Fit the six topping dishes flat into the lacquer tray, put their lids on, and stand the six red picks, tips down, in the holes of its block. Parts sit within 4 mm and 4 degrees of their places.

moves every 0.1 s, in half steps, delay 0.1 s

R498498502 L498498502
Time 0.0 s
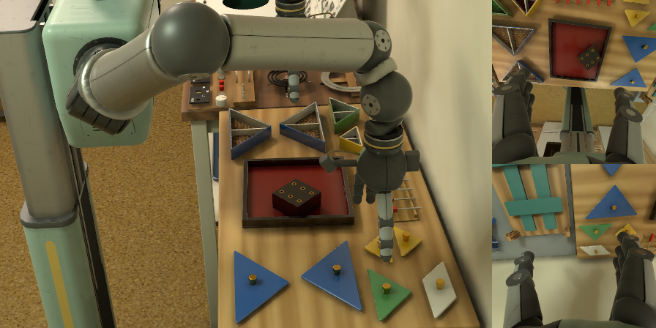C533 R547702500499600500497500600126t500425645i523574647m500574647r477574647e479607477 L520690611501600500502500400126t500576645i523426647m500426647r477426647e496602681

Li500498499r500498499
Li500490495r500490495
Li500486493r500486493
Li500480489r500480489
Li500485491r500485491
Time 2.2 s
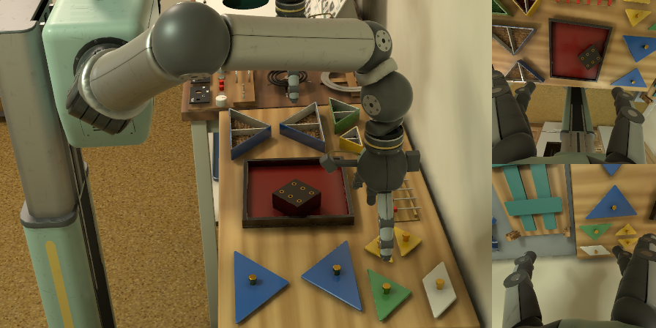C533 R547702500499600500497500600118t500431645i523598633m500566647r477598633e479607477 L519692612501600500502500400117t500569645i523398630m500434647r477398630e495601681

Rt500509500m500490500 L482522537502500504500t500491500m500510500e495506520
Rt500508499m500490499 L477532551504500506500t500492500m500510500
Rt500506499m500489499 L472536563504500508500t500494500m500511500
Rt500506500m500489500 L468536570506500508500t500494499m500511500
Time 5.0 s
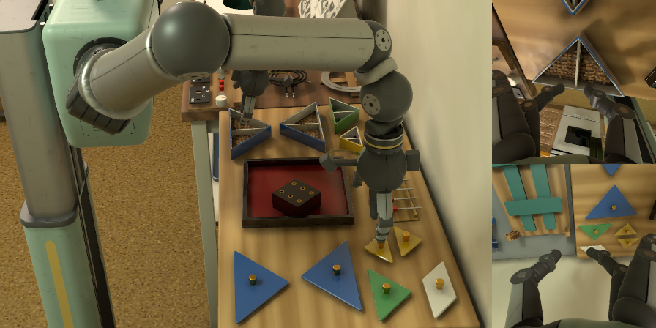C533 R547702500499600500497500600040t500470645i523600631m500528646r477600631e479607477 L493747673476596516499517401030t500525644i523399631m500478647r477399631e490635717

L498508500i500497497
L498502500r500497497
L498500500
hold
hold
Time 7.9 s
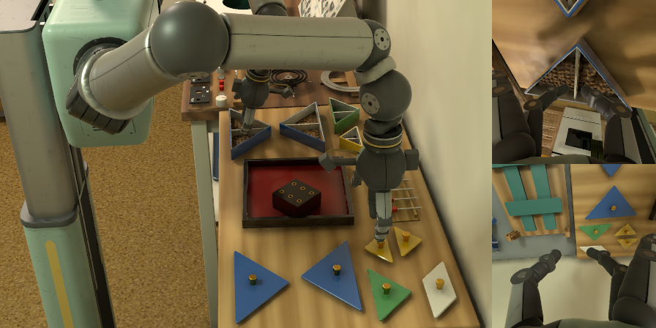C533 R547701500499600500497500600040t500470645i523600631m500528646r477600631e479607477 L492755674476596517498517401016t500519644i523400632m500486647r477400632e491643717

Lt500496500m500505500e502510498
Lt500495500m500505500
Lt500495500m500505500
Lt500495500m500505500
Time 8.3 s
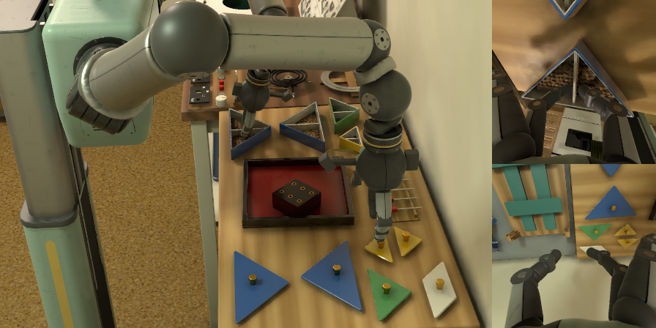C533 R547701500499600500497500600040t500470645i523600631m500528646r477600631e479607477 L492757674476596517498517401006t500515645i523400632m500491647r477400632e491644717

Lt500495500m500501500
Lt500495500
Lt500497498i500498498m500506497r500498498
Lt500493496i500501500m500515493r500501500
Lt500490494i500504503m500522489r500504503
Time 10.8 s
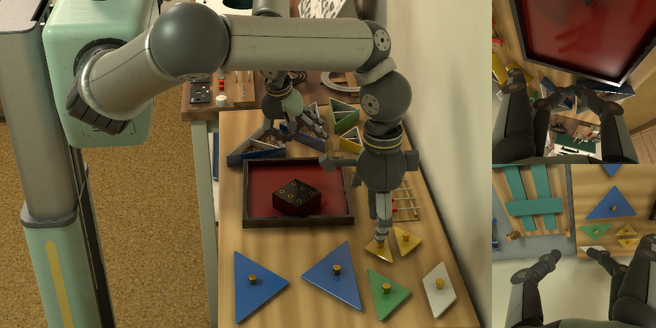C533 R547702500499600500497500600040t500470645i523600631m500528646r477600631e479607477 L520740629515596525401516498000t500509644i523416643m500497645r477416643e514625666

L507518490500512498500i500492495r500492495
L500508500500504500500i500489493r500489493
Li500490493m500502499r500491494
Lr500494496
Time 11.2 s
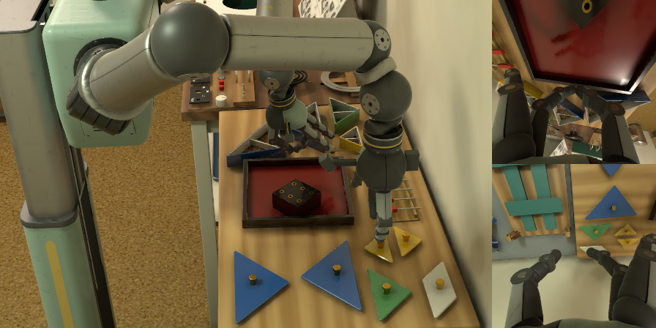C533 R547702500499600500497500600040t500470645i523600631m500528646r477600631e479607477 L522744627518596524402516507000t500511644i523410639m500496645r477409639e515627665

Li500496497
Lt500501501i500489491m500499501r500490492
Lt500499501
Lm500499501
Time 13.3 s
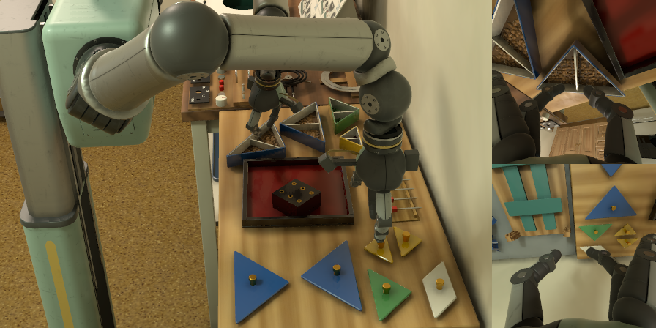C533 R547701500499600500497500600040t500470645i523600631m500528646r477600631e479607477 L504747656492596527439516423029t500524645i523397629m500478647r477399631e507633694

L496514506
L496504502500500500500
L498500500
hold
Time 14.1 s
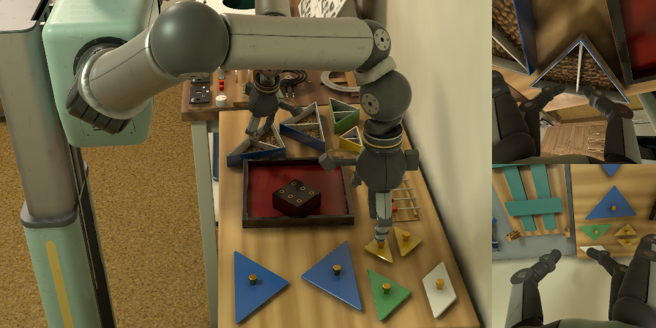C533 R547702500499600500497500600040t500470645i523600631m500528646r477600631e479607477 L503750657490596528442517420028t500524645i523397629m500478647r477399631e508635693

L498512498500500502500t500495500
L498518498t500495500m500506500
L498522500t500495500m500506500
L498522500t500495500m500506500
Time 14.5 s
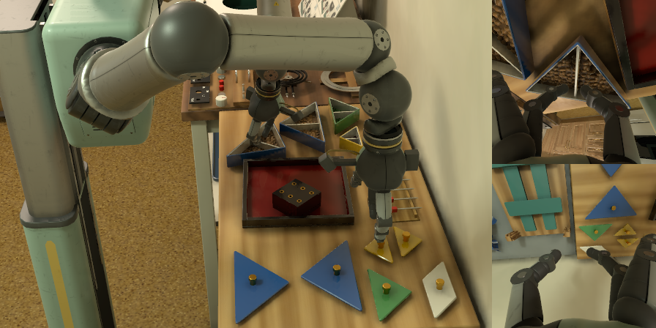C533 R547702500499600500497500600040t500470645i523600631m500528646r477600631e479607477 L503754657489595528442517420015t500518645i523397629m500485647r477399631e509638692

L500516500t500495500m500506500
L498508500t500495500m500506500
L498502500t500495500m500506500
Lt500495500m500505500
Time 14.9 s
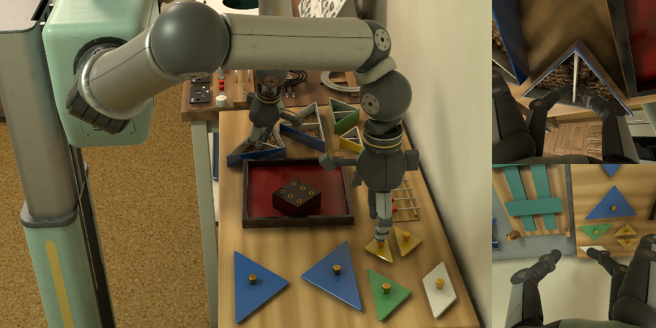C533 R547702500499600500497500600040t500470645i523600631m500528646r477600631e479607477 L503757657489595528442517420003t500512645i523397629m500492647r477399631e510640692

Lt500495500m500501499
Lt500498499m500506497
Lt500494497i500502502m500513494r500501501
Lt500489494i500506505m500520490r500504503
Lt500488494i500508507m500521489r500507506
Lt500488494i500507506r500507505
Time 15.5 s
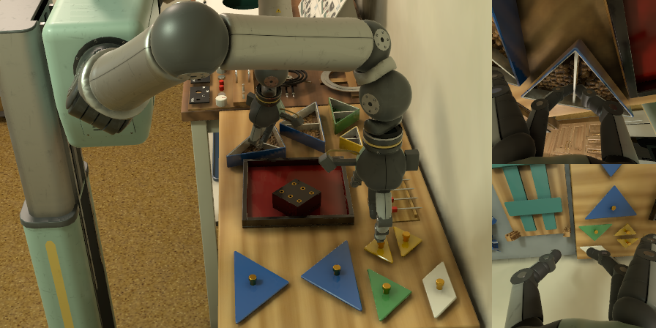C533 R547702500499600500497500600040t500470645i523600631m500528646r477600631e479607477 L503757656489596528442517420000t500510645i523401632m500494647r477402633e510640692

L498496502i500506505r500506505
L498488502i500506504r500507505
L498466502500502500500i500505503r500507504
L500446500
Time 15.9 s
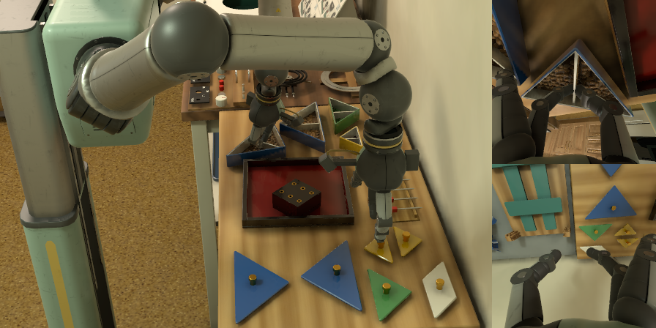C533 R547702500499600500497500600040t500470645i523600631m500528646r477600631e479607477 L503755657489596528442517420000t500510645i523409639m500494647r477409639e509638692

L502430492500508500500i500505503r500504502e484446499
L507426484500516500500i500506504r500506503e487442487
L518442467500534500500e500452466
L529466452500552500500r500506503
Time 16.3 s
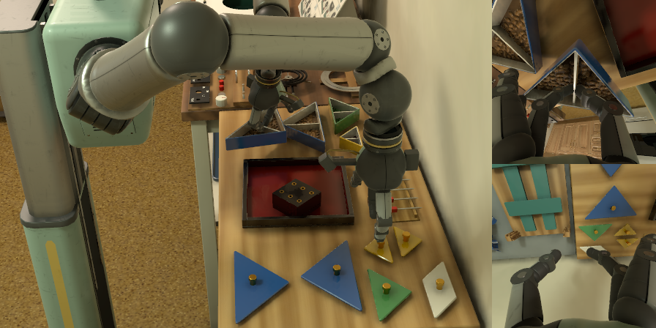C533 R547701500499600500497500600040t500470645i523600631m500528646r477600631e479607477 L505741654492596528435517426000t500510645i523415642m500494647r477417642e507626690

L536484438500562500500i500501500r500504502
L540494430500568500500
L540500430500568500500
L540502432498566500500i500502501r500502500
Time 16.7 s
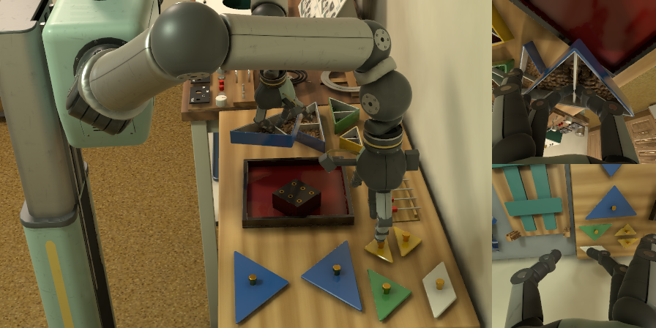C533 R547702500499600500497500600040t500470645i523600631m500528646r477600631e479607477 L514738640506596529408516465000t500510645i523417643m500494647r477421645e512624674

L533508442498558500500i500504502e513502453
L527516453498546498500e510506461
L516520473498530498500e509512474
L505518488498512500500e507514488
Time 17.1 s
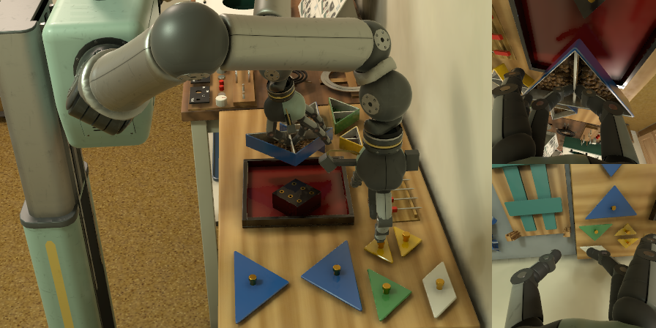C533 R547702500499600500497500600040t500470645i523600631m500528646r477600631e479607477 L522741627517596524401517504000t500510645i523420644m500494647r477423645e514625665

hold
L500500502
hold
hold
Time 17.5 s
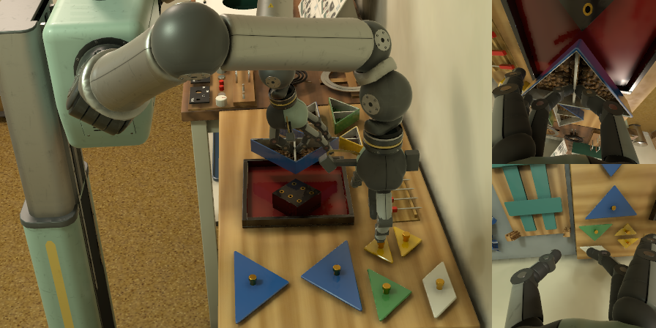C533 R547702500499600500497500600040t500470645i523600631m500528646r477600631e479607477 L522743626517596523402516507000t500510645i523420645m500494647r477423645e515626665

hold
hold
hold
hold
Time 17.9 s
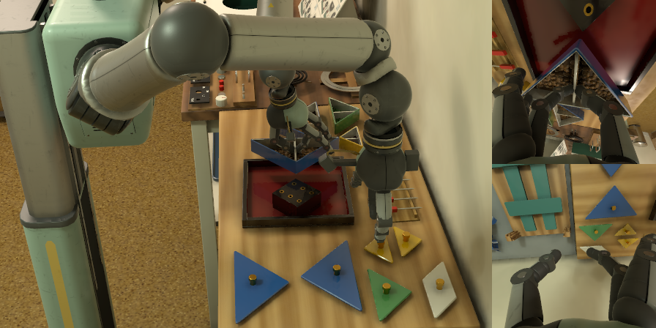C533 R547702500499600500497500600040t500470645i523600631m500528646r477600631e479607477 L522743626517596523402516507000t500510645i523420645m500494647r477423645e515626665

hold
L496496504
hold
L498498502
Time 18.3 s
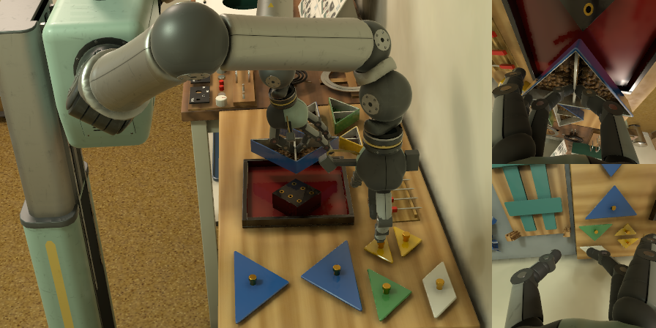C533 R547702500499600500497500600040t500470645i523600631m500528646r477600631e479607477 L522743627517596523402516507000t500510645i523420645m500494647r477423645e515626665

hold
L498498502500502500500
hold
hold
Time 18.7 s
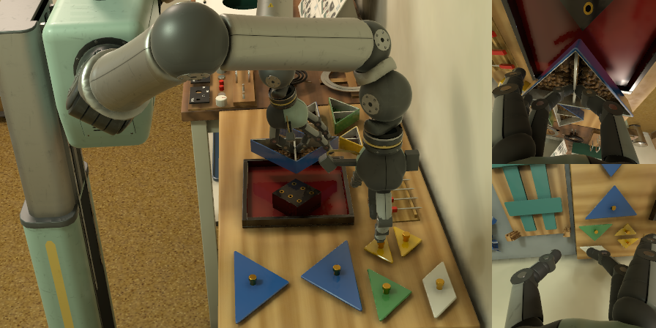C533 R547702500499600500497500600040t500470645i523600631m500528646r477600631e479607477 L522743627518596523402516508000t500510645i523420645m500494647r477423645e515626665

hold
hold
L496496500502498500500
L496498498
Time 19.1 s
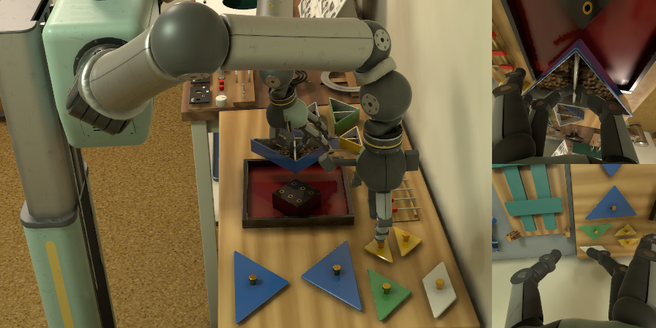C533 R547702500499600500497500600040t500470645i523600631m500528646r477600631e479607477 L522743627517596523402516507000t500510645i523420645m500494647r477423645e515626665

L496500496502498500500
L496504498504498500500
L496510500
L496518502
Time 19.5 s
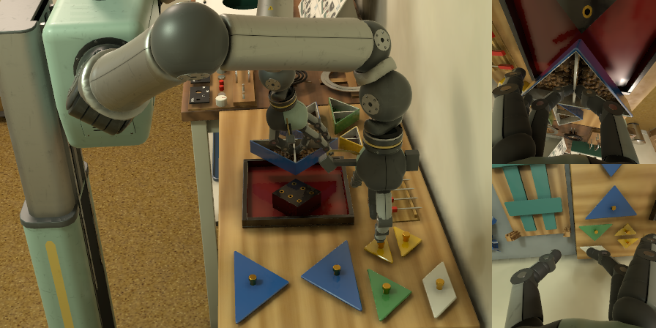C533 R547702500499600500497500600040t500470645i523600631m500528646r477600631e479607477 L522744626517595526401516506000t500510645i523420645m500494647r477423645e516628662

L498522502
L498522502
L498522502
L498522502
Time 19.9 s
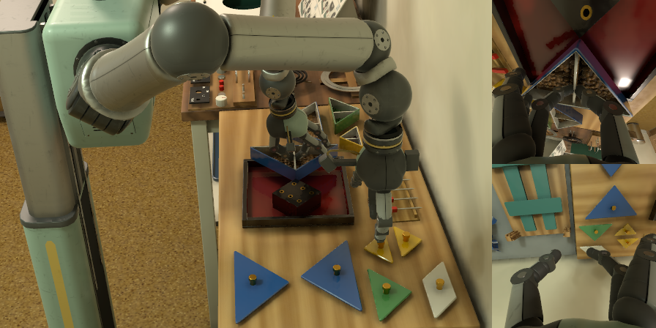C533 R547702500499600500497500600040t500470645i523600631m500528646r477600631e479607477 L522749626517595526401516506000t500510645i523420645m500494647r477423645e517632660

L498520502
L498516500
L498510500
L498502502
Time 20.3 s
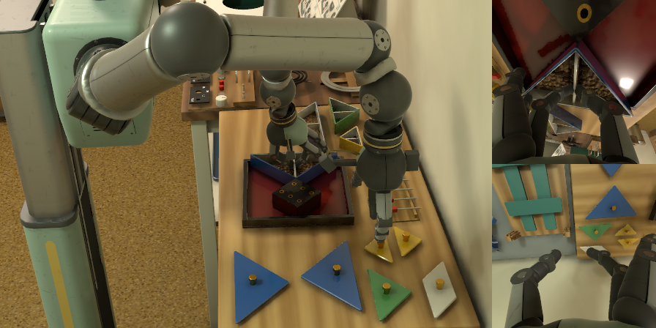C533 R547702500499600500497500600040t500470645i523600631m500528646r477600631e479607477 L522754626517595526401516506000t500510645i523420645m500494647r477423645e518635659

hold
L496498502
hold
hold
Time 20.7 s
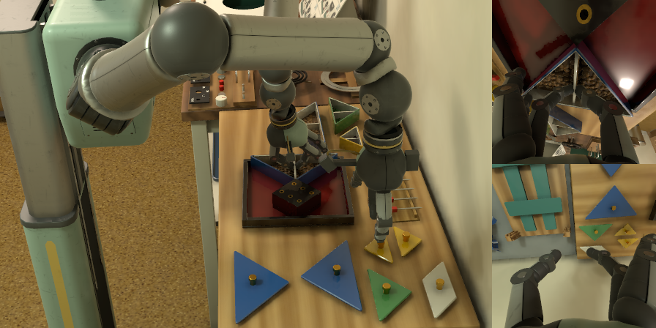C533 R547702500499600500497500600040t500470645i523600631m500528646r477600631e479607477 L522754626517595526401516506000t500510645i523420645m500494647r477423645e518635659

hold
L498500502t500494497m500510496
Lt500500499m500501500
L498500502t500501500m500499500
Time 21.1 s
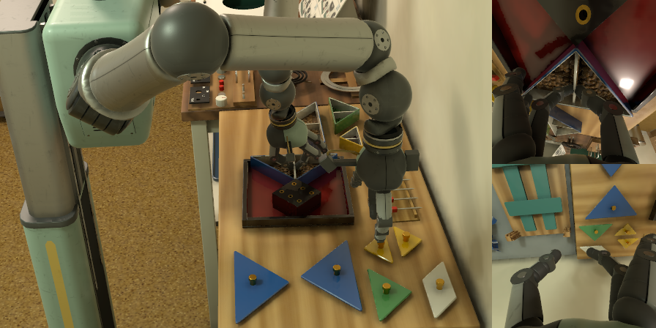C533 R547702500499600500497500600040t500470645i523600631m500528646r477600631e479607477 L522754626517595526401516506000t500511645i523420645m500493647r477423645e518635659

hold
Lt500501500m500499499
L498494502i500499499m500499499r500498499
L498474504498498500500t500505500i500496498m500494500r500495498
L500452508498494498500t500509500i500487492m500490500r500488494
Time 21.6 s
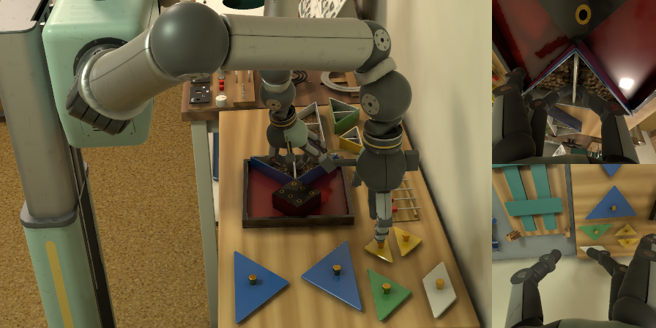C533 R547702500499600500497500600040t500470645i523600631m500528646r477600631e479607477 L522754626517595526401516506004t500512645i523420644m500491647r477422644e518634660

L503442524496480496500t500511500i500485491m500489500r500483490
L506448540492466496500t500510500i500485490m500490500
L511466559490450493500t500506500i500489492m500494500r500490493
L514486571488438491500i500492494r500493495
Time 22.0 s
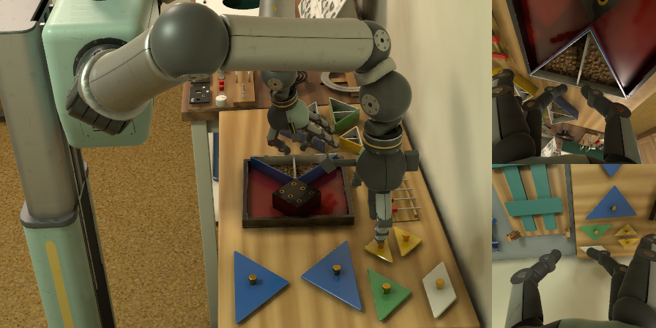C533 R547702500499600500497500600040t500470645i523600631m500528646r477600631e479607477 L523742632515596524403519486026t500523645i523404635m500479647r477406635e513627673

L516496575488434491500t500501500r500495496
L518498577488430491500r500496497e467502586
L516498577490430491500r500496497
L514498577490432491500i500499499
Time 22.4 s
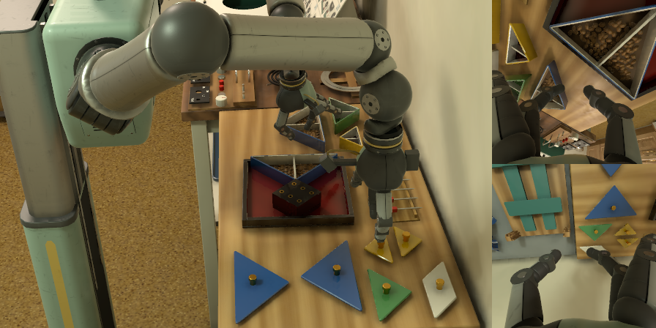C533 R547702500499600500497500600040t500470645i523600631m500528646r477600631e479607477 L527742649509597522424521439029t500524645i523399630m500478647r477400631e506628692

L516498577492432492500
L518500577494432494500
L516502573494434494500i500498498
L516506571494436494500
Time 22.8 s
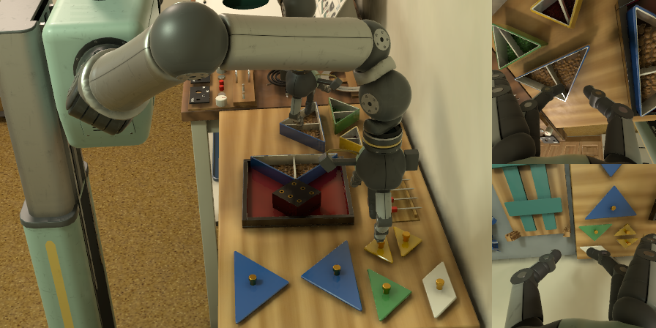C533 R547701500499600500497500600040t500470645i523600631m500528646r477600631e479607477 L530742665504598520466520408029t500524645i523399631m500478647r477397629e497632707

L511518557496448496500
L508528540498464498500
L503526522500480498500
L500518506
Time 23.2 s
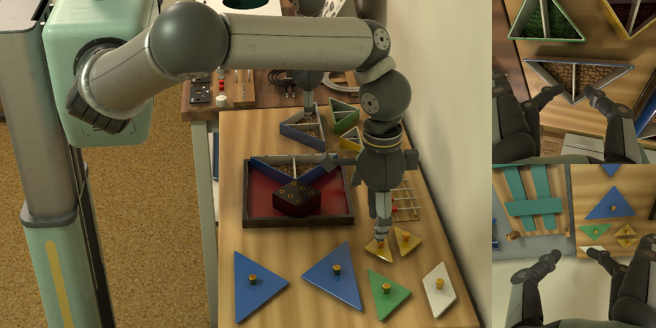C533 R547701500499600500497500600040t500470645i523600631m500528646r477600631e479607477 L533747677500599517500517401029t500524645i523399631m500478647r477397629e494636713

L498508500
hold
L498498500
hold
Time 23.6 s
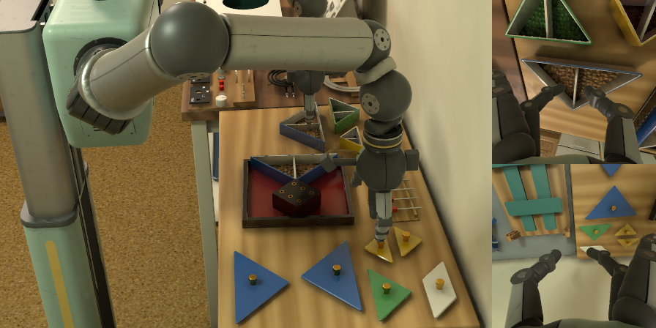C533 R547701500499600500497500600040t500470645i523600631m500528646r477600631e479607477 L533748677500598518501518402029t500524645i523399631m500478647r477397629e494637712

hold
hold
hold
L498498498
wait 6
L498502502t500496500i500498498m500504500
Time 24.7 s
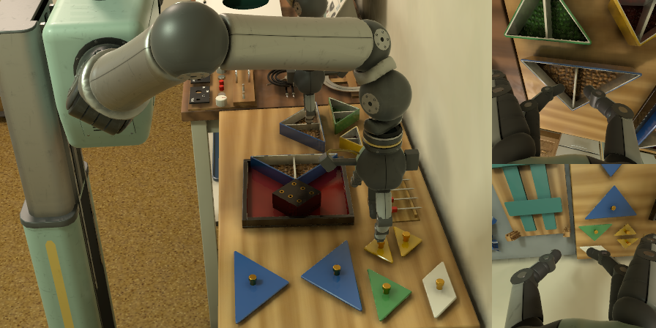C533 R547701500499600500497500600040t500470645i523600631m500528646r477600631e479607477 L533748677500598518501518402029t500524645i523399631m500478647r477397629e495637712

L496508504t500495500m500505500
L496516506500498500500t500495500m500505500
L496522504t500495500i500498498m500505500e504528504
L498526502t500495500m500505500e504536506
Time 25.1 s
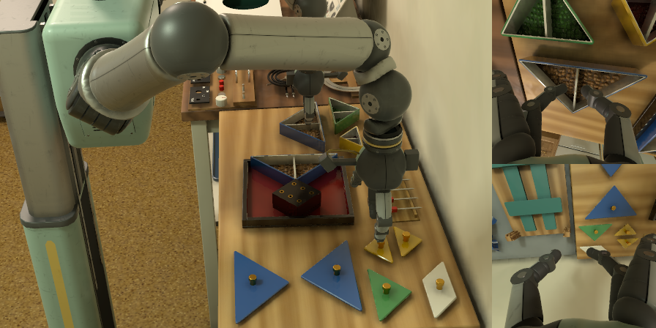C533 R547701500499600500497500600040t500470645i523600631m500528646r477600631e479607477 L532752677500598518502518402019t500519645i523400631m500483647r477397629e495640713

L498526502t500495500m500505500e504530504
L498518500t500495500m500506500
L498510500t500495500m500506500
L498504500t500495500m500506500
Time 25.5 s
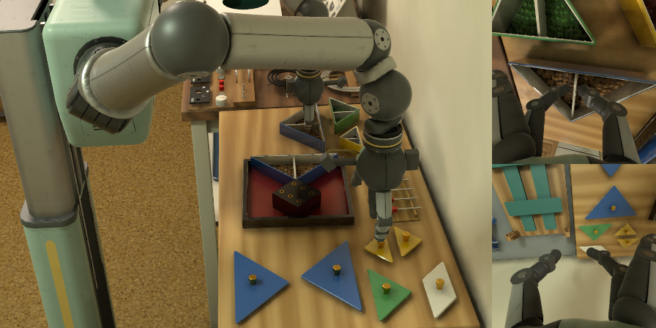C533 R547701500499600500497500600040t500470645i523600631m500528646r477600631e479607477 L532756678500598518502518402007t500514645i523400632m500489647r477397629e495645713

Lt500495500m500506500
Lt500495500m500505500
Lt500498499m500504498
Lt500494497i500500499m500511494r500504503
Lt500489494i500503502m500518490r500506505
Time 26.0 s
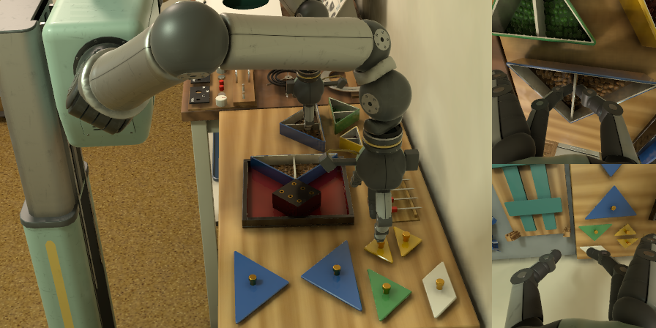C533 R547701500499600500497500600040t500470645i523600631m500528646r477600631e479607477 L532756678500598518502518402001t500511645i523400632m500492647r477397629e496645713

Lt500488494i500506504m500519490r500506505
Lt500488494i500505504m500519490r500506505
L498496500i500503502r500506505
L498492500i500501501r500507505
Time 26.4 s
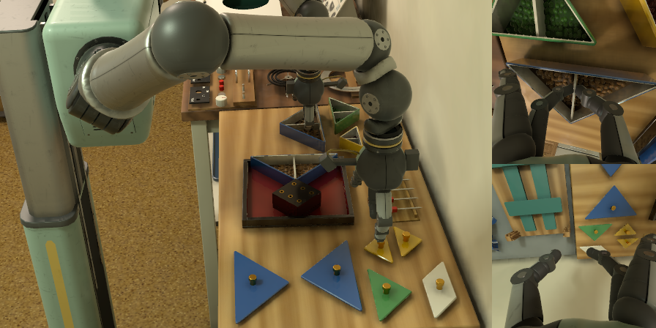C533 R547701500499600500497500600040t500470645i523600631m500528646r477600631e479607477 L532757678500598518502518402000t500510644i523409639m500494646r477405635e496645713

L498474500i500501501r500507504
L498454500i500502501r500507504
L496436498500496500500i500502501r500507504
L494426494500488500500r500507504e490454497
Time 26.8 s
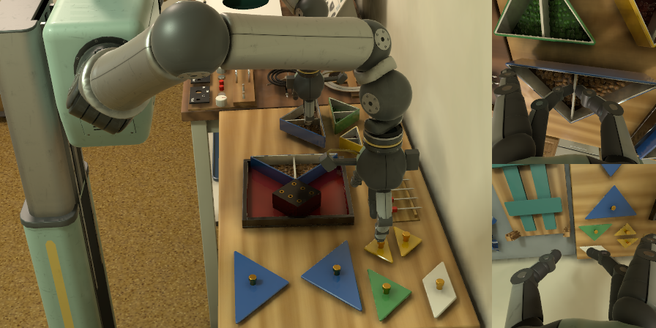C533 R547701500499600500497500600040t500470645i523600631m500528646r477600631e479607477 L532750678500598518502518402000t500510644i523412641m500494646r477413640e493641715

L491436483500474500500r500507504e499460490
L490452471500456500500e509478484
L484474463500442502500e519490477
L480490459500434502500e524490471
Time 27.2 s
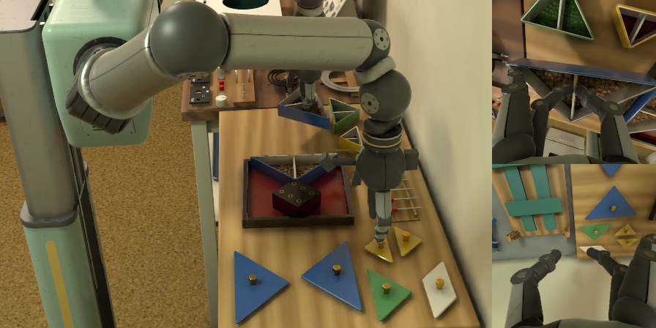C533 R547701500499600500497500600040t500470645i523600631m500528646r477600631e479607477 L531738673496599516527517405000t500510644i523416643m500494646r477420645e494635712

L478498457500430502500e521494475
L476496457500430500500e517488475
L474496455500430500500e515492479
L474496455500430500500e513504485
